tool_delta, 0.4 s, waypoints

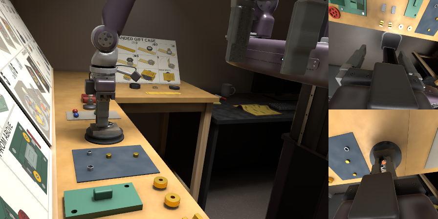R -150 251 693, 0 100 0, -38 0 92, 18. L 126 17 337, 0 100 0, -37 0 93, 94. Base. Camera 304, 3 28 96, 99 -10 0

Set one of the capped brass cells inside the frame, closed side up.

R501483488500500498500 L500500500 B500500500
